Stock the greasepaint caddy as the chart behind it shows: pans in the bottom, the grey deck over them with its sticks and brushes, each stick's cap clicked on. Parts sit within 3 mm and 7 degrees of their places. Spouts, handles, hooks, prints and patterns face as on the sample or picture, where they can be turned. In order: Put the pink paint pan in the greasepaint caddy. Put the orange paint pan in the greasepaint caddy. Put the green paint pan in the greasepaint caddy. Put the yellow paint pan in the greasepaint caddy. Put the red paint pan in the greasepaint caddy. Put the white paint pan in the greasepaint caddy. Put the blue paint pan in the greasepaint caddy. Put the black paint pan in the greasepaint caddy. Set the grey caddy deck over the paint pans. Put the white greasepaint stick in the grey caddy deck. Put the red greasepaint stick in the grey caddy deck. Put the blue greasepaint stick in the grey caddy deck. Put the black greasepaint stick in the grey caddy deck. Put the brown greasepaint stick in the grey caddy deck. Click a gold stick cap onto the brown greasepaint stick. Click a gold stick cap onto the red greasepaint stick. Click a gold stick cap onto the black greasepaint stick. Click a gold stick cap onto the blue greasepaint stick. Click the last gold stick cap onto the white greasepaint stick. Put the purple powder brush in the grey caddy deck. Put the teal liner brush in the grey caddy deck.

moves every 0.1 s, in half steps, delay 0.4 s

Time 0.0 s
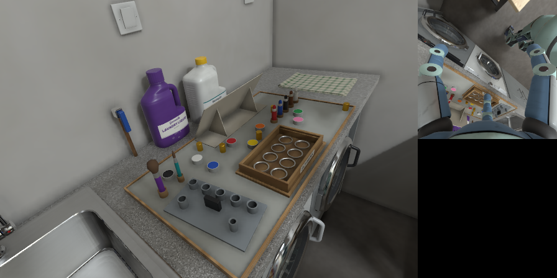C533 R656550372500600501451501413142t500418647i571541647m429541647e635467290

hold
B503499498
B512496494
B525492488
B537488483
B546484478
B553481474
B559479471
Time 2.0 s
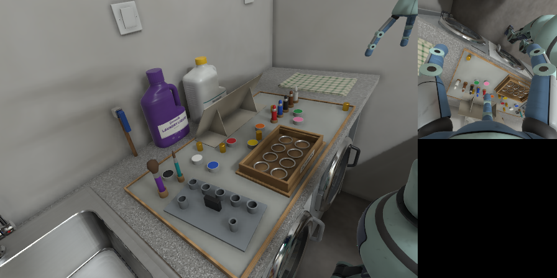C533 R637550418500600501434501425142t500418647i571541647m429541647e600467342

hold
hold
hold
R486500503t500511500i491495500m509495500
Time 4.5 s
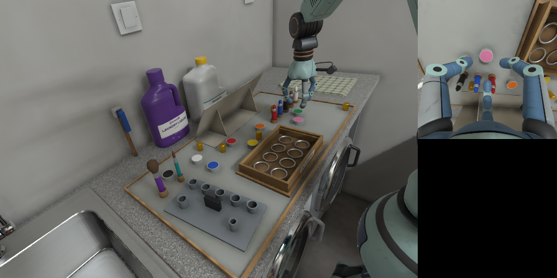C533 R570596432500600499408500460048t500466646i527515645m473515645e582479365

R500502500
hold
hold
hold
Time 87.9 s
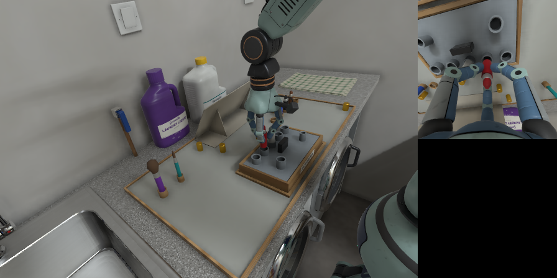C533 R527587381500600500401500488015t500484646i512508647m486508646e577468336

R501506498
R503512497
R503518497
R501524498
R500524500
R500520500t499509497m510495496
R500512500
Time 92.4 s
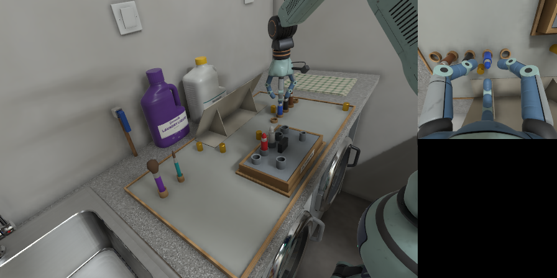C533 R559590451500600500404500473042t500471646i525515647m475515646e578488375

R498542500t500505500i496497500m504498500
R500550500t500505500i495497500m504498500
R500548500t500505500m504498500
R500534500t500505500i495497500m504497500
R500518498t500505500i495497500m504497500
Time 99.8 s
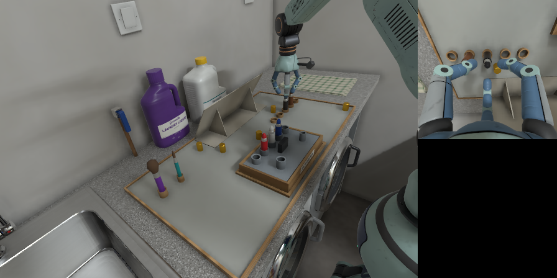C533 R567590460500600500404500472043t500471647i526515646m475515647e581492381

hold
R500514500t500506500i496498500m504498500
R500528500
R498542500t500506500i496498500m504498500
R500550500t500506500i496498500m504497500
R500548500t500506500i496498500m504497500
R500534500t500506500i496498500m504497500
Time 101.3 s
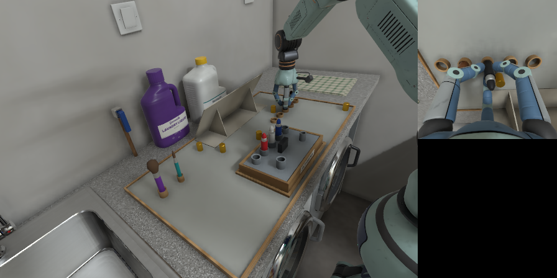C533 R567603460500600500404500472017t500486648i516510647m486509647e580497386

R500474498
R498456492
R493444479
R485446454500498500500
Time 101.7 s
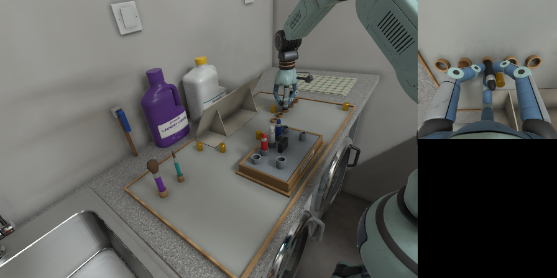C533 R567602460500600500404500472015t500487647i516510646m486508646e580497385

R479450431
R475462416500498500500
R473472408t500508496i491493495m509494495
R470482404498496500500t500509496i490493495m510494495
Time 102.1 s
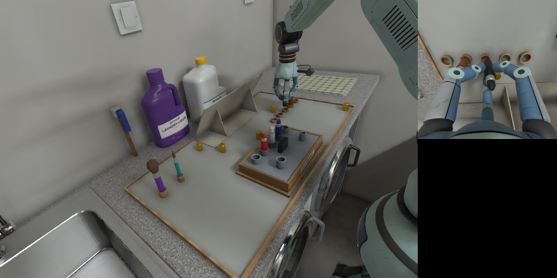C533 R566593457500600500404500472015t500488647i515510646m486508646e580490378

R470488404i489492494m511494494
R470492404498498499500
R472496406498496499500
R474498412i489493494
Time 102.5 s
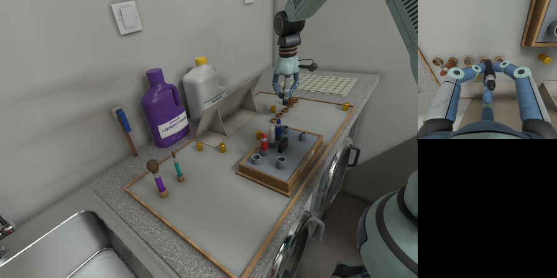C533 R560585436500600501405500470015t500488647i516509646m487508646e580478363

R477502423
R482510445t500508496i490494495m508494495
R489518466m509494495
R494516485t500509496i489494495
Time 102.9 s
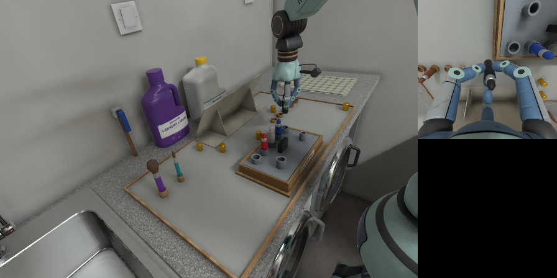C533 R554584418500600500405501468015t500488647i516509646m487508646e580472349

Rt500507497i492495497m507495497
R500502500
Ri492495496
hold
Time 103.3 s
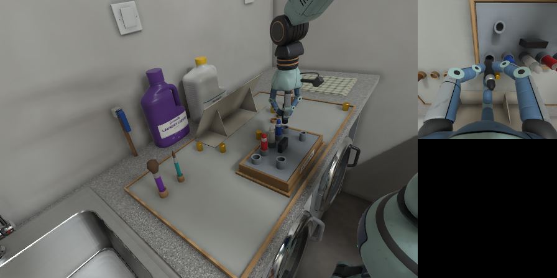C533 R551587407500600500405500468015t500488647i516509646m487508646e580470345

hold
R502506501
R502514501
R502520500
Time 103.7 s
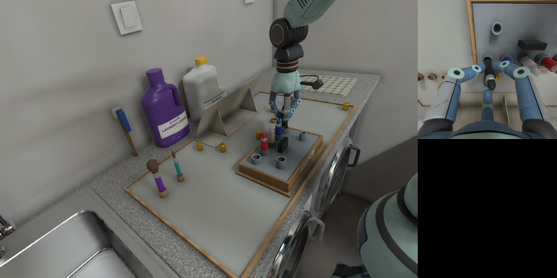C533 R551587407500600500405500468015t500488647i515509646m486508647e580470345

R502522500
R500524500
R500522502
R502512501
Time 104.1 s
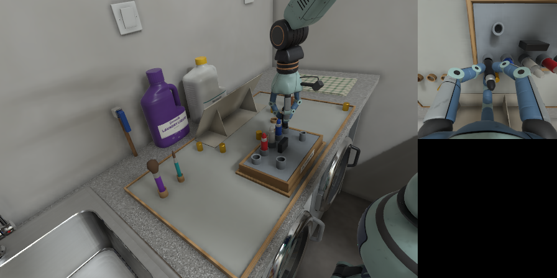C533 R551590407500600500405500468015t500488647i515509646m486508647e579471347

R502504500
hold
Rm508496496
R500500500t500505498i494496497m506497497
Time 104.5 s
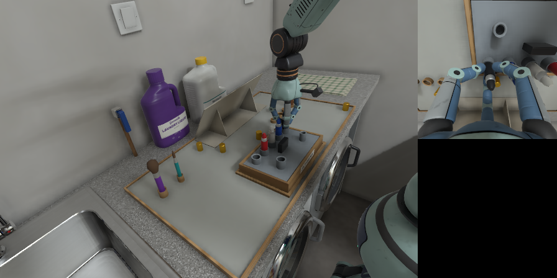C533 R551594407500600500405500468015t500488647i515509646m486508647e578472349

Rt500502499i498499499m502499499
R500502500t500499500i501501500m499500500
R500500500t500497500i503502500m497501500
R500496500t500495500i504502500m496502500
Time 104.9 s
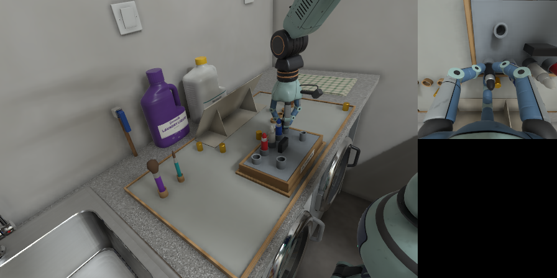C533 R551594407500600500405500468015t500488647i515510646m486508647e578472349

R500484500t500483499i512506500m488507500
R500468500t500486499i508504500m491505500
R500446502i504502500
R501432506t500498500
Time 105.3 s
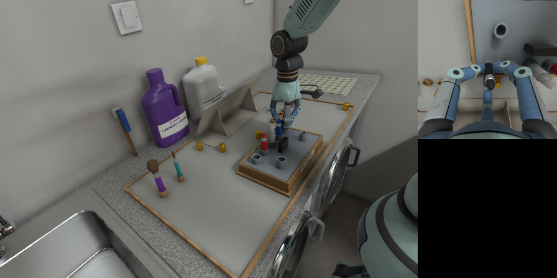C533 R551594407500600500405500468021t500484647i518511646m484509647e578472349

R508442525
R517462545
R528486571
R533498591
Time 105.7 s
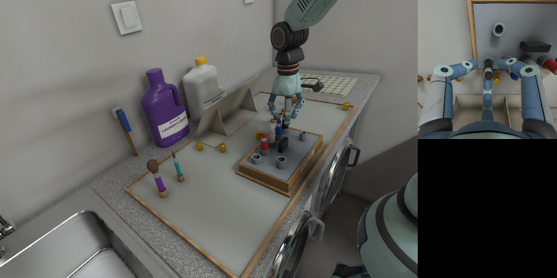C533 R551583407500600500405500468042t500471646i525515647m475514647e581470344

R537504600
R541504605
R541506607
R540508603
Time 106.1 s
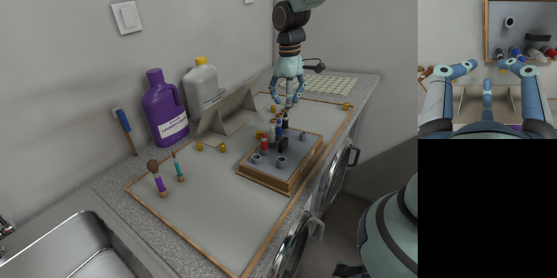C533 R557578421500600499405500468042t500471647i525515646m475514647e581472351

R540512603
R540516601
R537526598
R534534586
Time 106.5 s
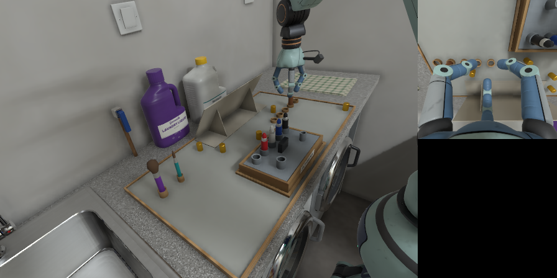C533 R565579442500600499405500468042t500471647i525515646m475514647e582481367

R523538558
R512538532
R503524512
R501510504
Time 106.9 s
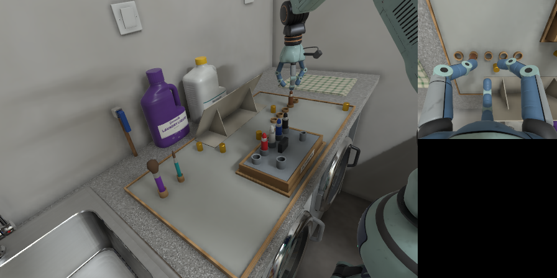C533 R573583463500600499405500468042t500471647i525515646m475514647e584494384

hold
hold
hold
R500512500t500505500i496498500m505497500
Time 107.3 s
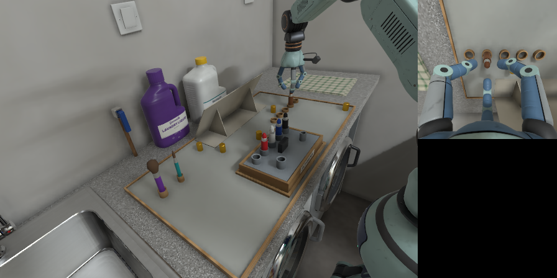C533 R576590469500600499405500468042t500471647i525515646m475514647e584499388

R500526500
R500544500t500505500i496497500
R500552500t500505500i496497500m505497500
R500548500t500505500i496497500m505497500
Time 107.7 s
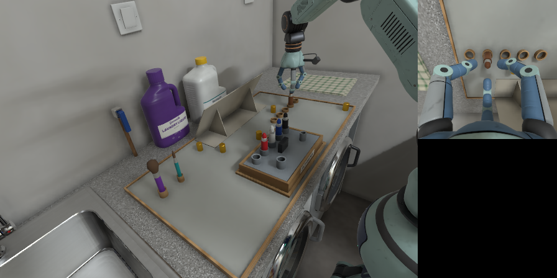C533 R576592469500600500405500468038t500473647i523514647m477513647e584499388

R500536500t500505500i496498500m505497500
R500516500t500505500i496498500m505497500
Rt500505500i496498500m505497500
R500500500t500505500i496498500m505497500
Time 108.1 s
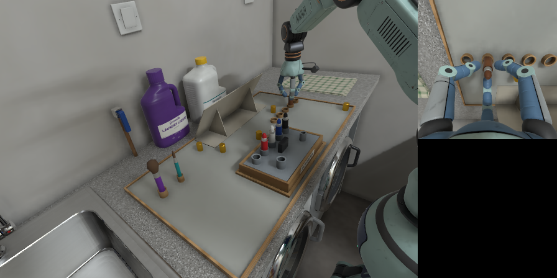C533 R576601469501600499405500468027t500479647i519511647m482510647e584502391

Rt500501500i499500500m503498500
Rt500503498i495497497m505497497
Rt500506496i491495495m509495494
R500498500
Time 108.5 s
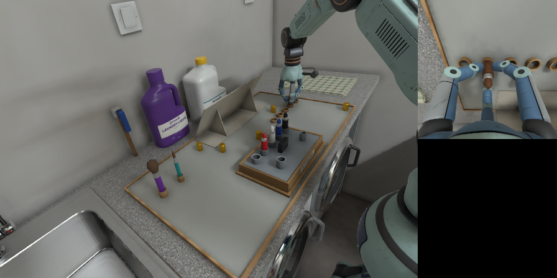C533 R576603469500600500405500468017t500484647i516509647m487508648e584503391

R500486500m508496496
R500468498t500506498
R492446492
R481432482
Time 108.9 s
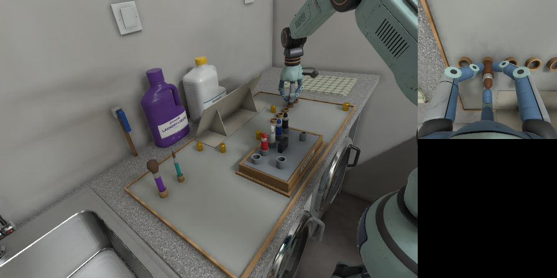C533 R576603469500600500405500468015t500484646i515508646m488507646e584503391

R462430462
R443436444t500506497m509495495
R431446431i491495496
R428458425t500507497
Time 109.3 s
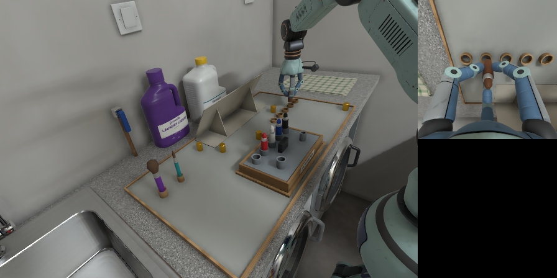C533 R573591467500600500405500468015t500485646i515509646m487507647e583498387

R429468421t500508497i489494495m510494495
R431476420m511494494
R432480416498502500500t500508496
R433482412
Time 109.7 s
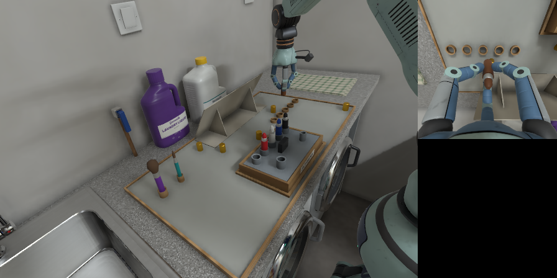C533 R558580452501600500405501468015t500485646i515509646m488507646e579487374

R438486408
R441488405
R447490404500502502500
R451492401
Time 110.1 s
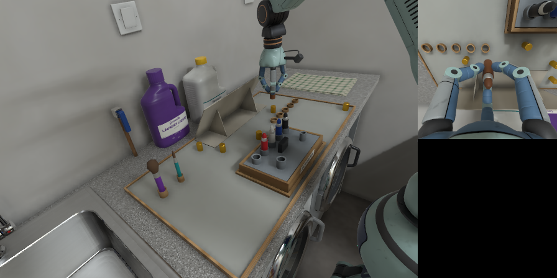C533 R545576436501600500405501469015t500485646i515509646m488507646e575479362

R454494400
R458496397
R463496394
R468498395498502499500
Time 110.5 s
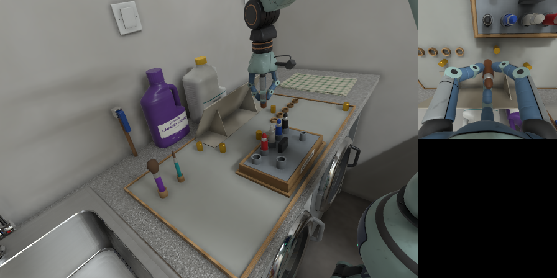C533 R533574415500600501405500470015t500485646i515509646m488507646e575473348

R470504396
R471514402
R477532417
R483552440
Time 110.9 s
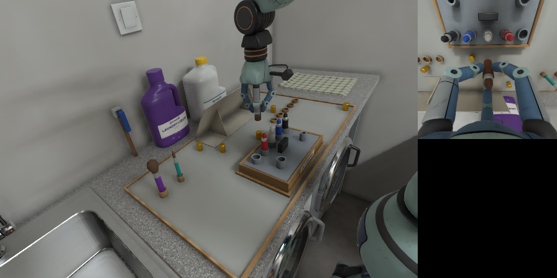C533 R524573389501600501404501470015t500485646i515509646m488507646e578468337

R490556467
R497548486
R499530496
R500512500t500507497i489493494m511495494
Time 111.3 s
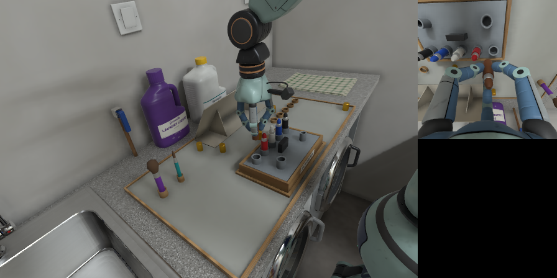C533 R520580374501600501404501471015t500485646i515509646m488507646e578468333

hold
hold
R500500500
hold
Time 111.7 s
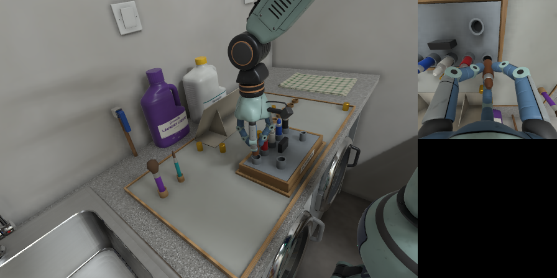C533 R519587372501600500404500471015t500485646i515508646m488507646e575469335

hold
R504506499
R506512499
R504518499
R500524500
R500526500
